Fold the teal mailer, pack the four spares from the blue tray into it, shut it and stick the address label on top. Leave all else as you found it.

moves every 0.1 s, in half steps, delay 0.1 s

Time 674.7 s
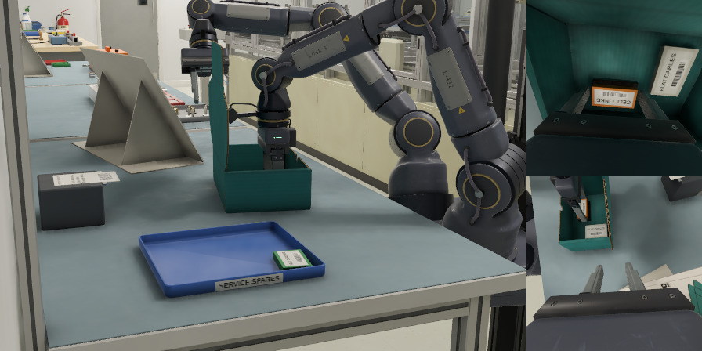C515 R469562648509583445401500483040e542520679 L506598588500600500484500599090e571506560

hold
L501464498
L501426498
L504402495
L505396485
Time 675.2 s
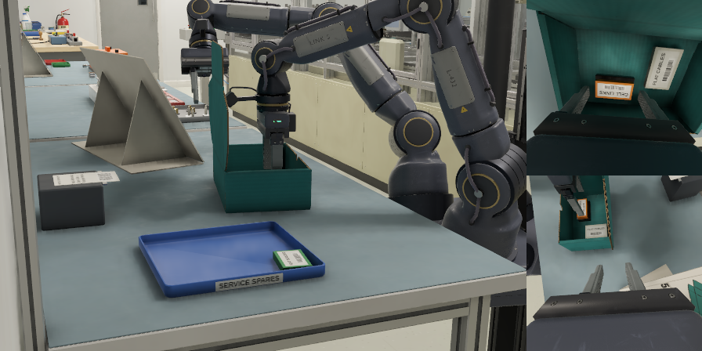C515 R469562648509583445401500483040e542520679 L506585588500600500484500599090e575505557

L510420451
L516456413
L520482389
L521498383500500500494
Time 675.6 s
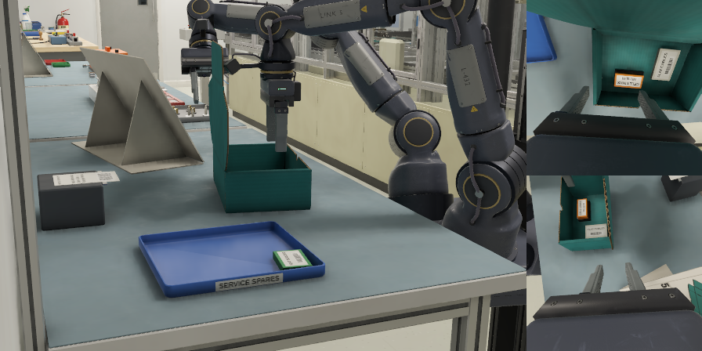C515 R469562648509583445401500483040e541520679 L509573568500600500484500599090e583502547

L522504387
L521506383500498500500
L519506384
L514508385
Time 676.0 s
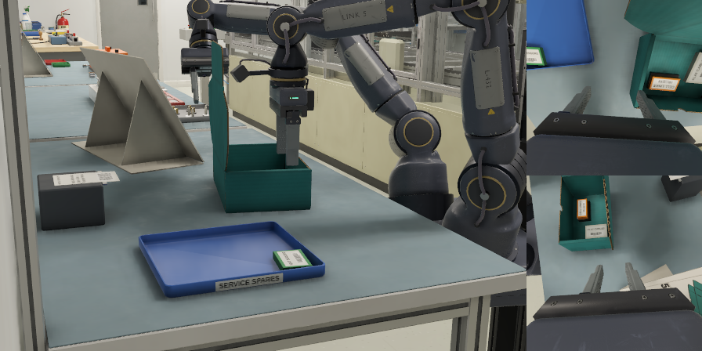C515 R469562648509583445401500483040e541520679 L512574546500600501484499599084e590502537

L511512384498498499500
L504514385
L497516386
L493520386
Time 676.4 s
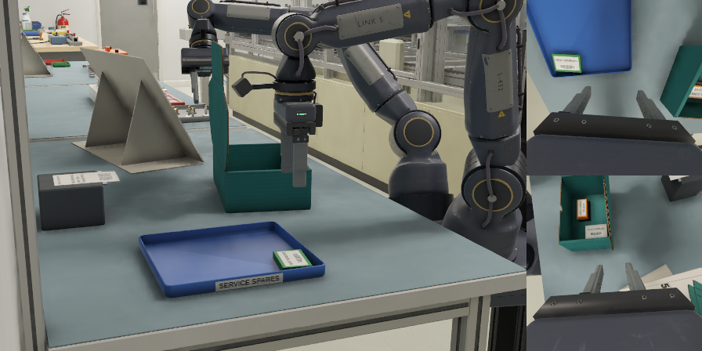C515 R469562648509583445401500484040e541520679 L513577520500600500483500599084e589503532

L493526393499498502500
L494534401
L497546438
L499554477e472510501
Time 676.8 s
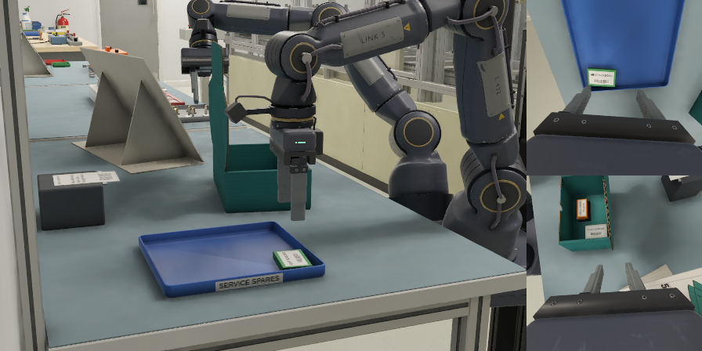C515 R469562648509583445401500484040e542520679 L511585500500600500482500598084e582506529

L501538496
L501514503
hold
L502500501
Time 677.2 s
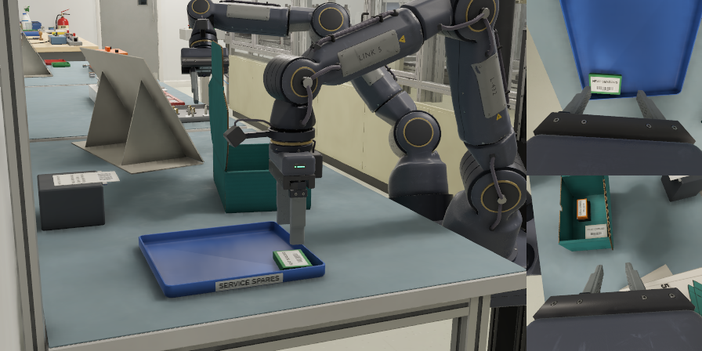C515 R469562648509583445401500483040e542520679 L511591499500600500482500598084e580507530

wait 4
L502498501
L501498503
hold
hold
hold
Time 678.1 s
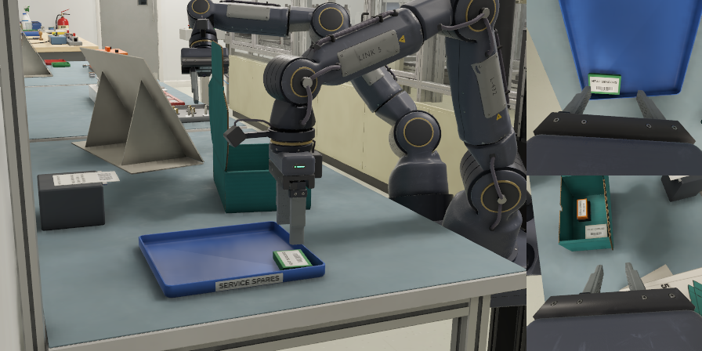C515 R469562648509583445401500483040e541520679 L511591499500600500482500598084e580507530

L504522501500498500500
L503542503500496500500
L501540503
L501526503
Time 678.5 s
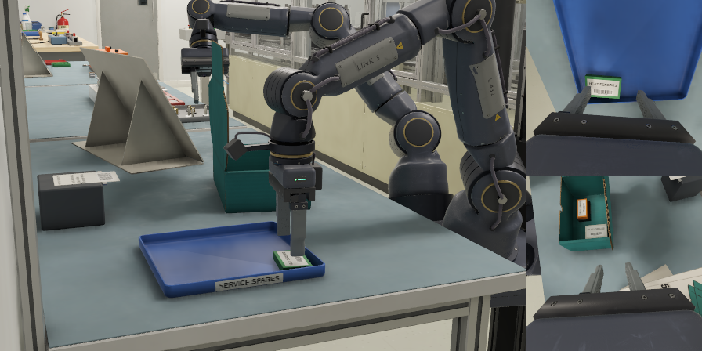C515 R469562648509583445401500483040e541520679 L511597500500600500480500598084e577508530

L502512507
L501502511
L499502515
L498500514
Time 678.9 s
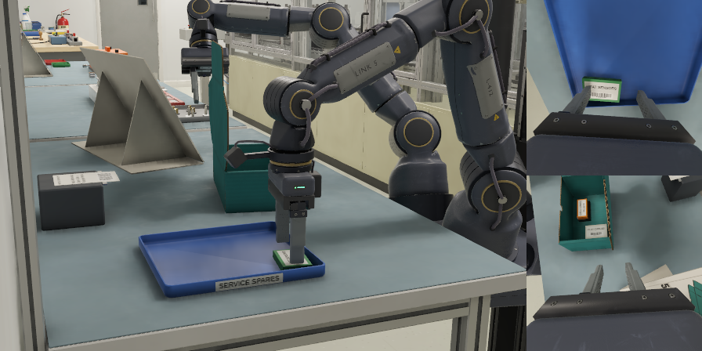C515 R469562648509583445401500483040e541520679 L511599502500600499480500598084e577508530

L499500515
L500500513
L501492509
L500482500502500501503
